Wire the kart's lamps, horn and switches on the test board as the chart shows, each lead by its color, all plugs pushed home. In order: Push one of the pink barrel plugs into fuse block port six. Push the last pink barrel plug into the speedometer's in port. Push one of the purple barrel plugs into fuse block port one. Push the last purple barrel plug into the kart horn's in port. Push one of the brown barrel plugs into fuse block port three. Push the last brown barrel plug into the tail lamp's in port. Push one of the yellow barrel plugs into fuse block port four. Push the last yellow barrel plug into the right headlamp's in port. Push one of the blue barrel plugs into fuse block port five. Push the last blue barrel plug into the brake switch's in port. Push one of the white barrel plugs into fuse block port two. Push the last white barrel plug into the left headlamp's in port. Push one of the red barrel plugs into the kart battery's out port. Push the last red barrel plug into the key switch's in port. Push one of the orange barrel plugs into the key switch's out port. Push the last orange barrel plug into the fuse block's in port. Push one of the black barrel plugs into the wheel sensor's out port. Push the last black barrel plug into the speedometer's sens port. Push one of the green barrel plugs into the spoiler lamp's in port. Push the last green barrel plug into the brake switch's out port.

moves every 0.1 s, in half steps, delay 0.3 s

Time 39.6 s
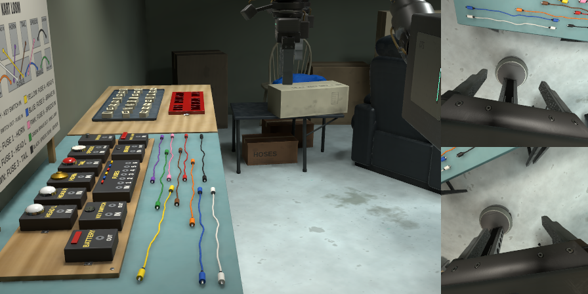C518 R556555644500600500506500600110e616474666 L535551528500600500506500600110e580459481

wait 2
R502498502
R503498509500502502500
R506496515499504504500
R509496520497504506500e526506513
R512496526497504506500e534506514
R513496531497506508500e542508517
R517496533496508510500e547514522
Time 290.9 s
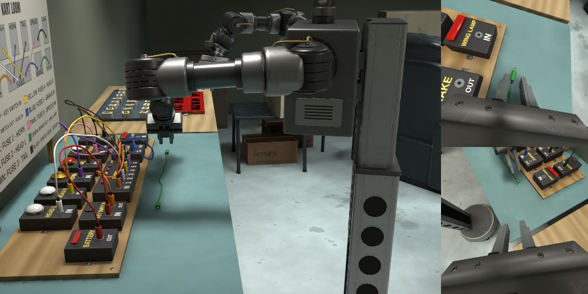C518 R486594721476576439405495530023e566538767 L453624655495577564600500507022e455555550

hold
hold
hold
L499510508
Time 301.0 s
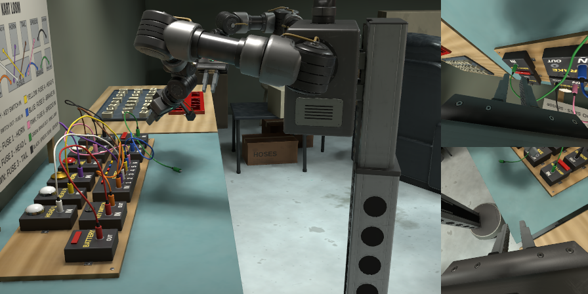C518 R485596712486578439402500521023e557536765 L443607659449566555445524420023e459531568

R476516390504466501500 L551490438529468448500
R476516390506466501500e392484441 L551490436527468448500
R476516390506466501500e394482433 L543488434525468445500
R474516390506468501500e395484424 L536488429525468445500
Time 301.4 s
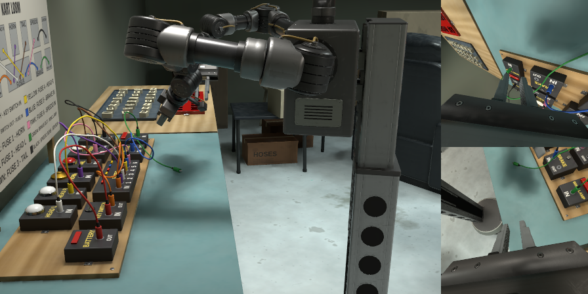C518 R479599690501581441400500499023e537532758 L453605647460569561474555421023e456533551

R474516390506468501500 L531488424521468445500
R472516390506466503500 L529486424519466444500
R474516390506466503500 L527486423516466444500e523496400
R474516390506468503500 L525486423514466443500e529494401
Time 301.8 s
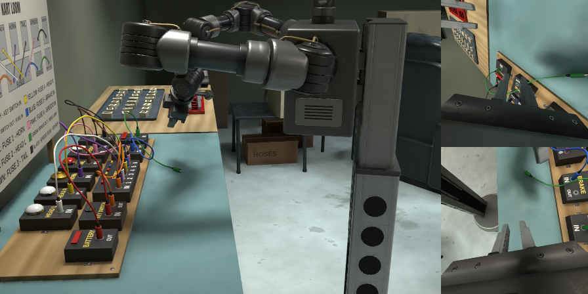C518 R474602669513583446403500477023e516529743 L460602633471571565513570430023e457535533

R474516390506468503500 L525486423512466443500e533494398
R473516392504466503500 L525486423509466445500e537498403
R473520396504468503500 L523488423507466444500e542500408
R474524400504470503500 L525488423503464444500e545496412
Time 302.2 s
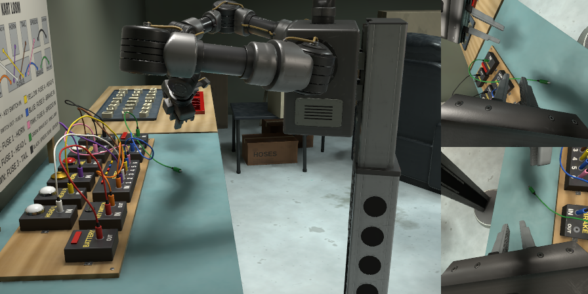C518 R469605648524585453411500455023e499528723 L465599619483573566553563444023e462534513

R478534413503474505500 L525486423501464443500e550492421
R482546428503480505500 L525484423499464445500
R487560447502486502500 L523486425497464447500
R490564462502490502500 L522488429494466450500
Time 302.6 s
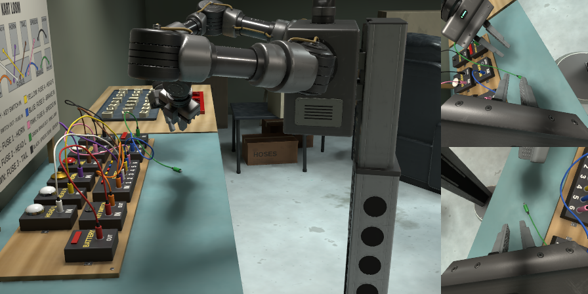C518 R463610629531587461422500438023e488529698 L469597603495575566584539462023e470534497

R492558474 L518490442495472459500
R495540483 L513494462497482471500
R497524491500498502500 L508496479497490483500
hold
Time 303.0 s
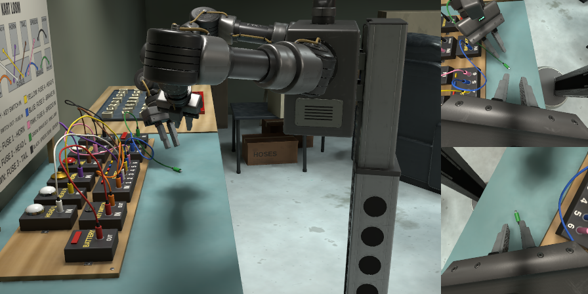C518 R461622620533587465427500432023e484536685 L474594590505576564598508483023e480533484

R500502500
L500500500500500500500
hold
R500500500
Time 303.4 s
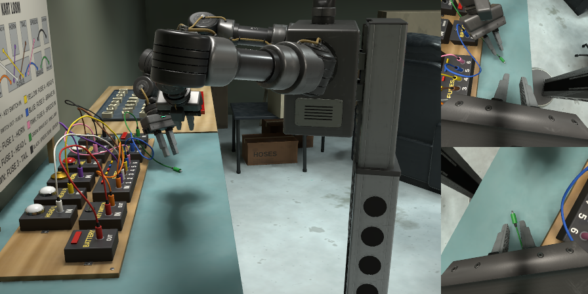C518 R461625619533588465428500431023e483538683 L474594587508577564599501487023e482533482

hold
hold
R505510495497500495500
R512520490493498491500
R519536485490496488500
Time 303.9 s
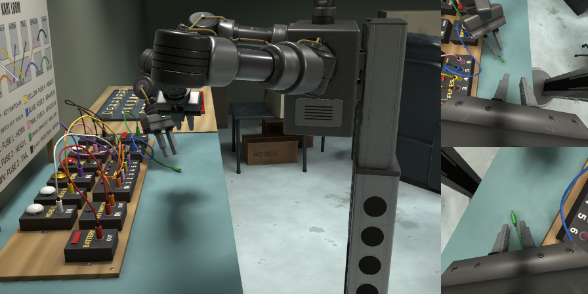C518 R461625619533588465428500431023e483538683 L474594587508577564599500487023e482533481

R519544483488494488500
R514544486
R510534491
R505518497
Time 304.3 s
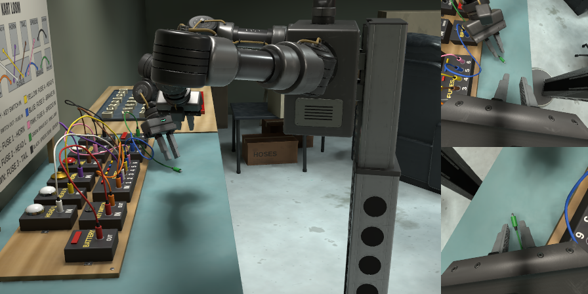C518 R463629617539584462429501430023e483544682 L474594587508577564599501487023e482533481

hold
hold
R500500502500500500477
hold
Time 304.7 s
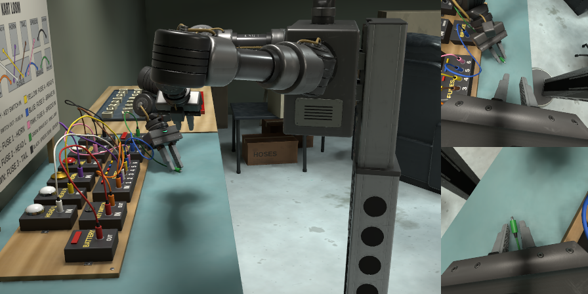C518 R465635615541582460430500429023e482548681 L474594587508577564599501487023e482533481

hold
hold
hold
hold
